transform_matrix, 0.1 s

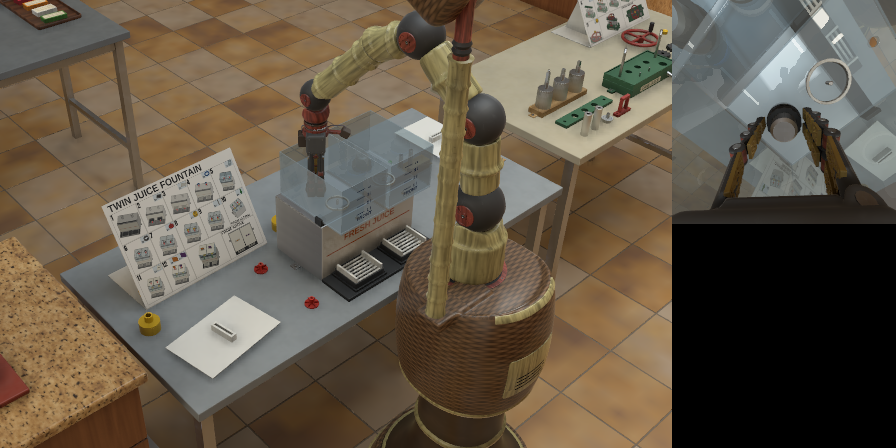R 545 68 227, 0 0 -100, -76 64 0, 60. Base. Camera -985 1368 1616, 59 -53 -61, -66 -75 1
matrix: -0.644 -0.765 0.004 0.545 -0.765 0.644 0.001 0.068 -0.004 -0.003 -1.000 0.227; gripper: 0.060
base: 0.000 0.000 0.000

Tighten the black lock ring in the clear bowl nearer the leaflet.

matrix: -0.436 -0.900 0.004 0.545 -0.900 0.436 0.001 0.069 -0.003 -0.003 -1.000 0.227; gripper: 0.046
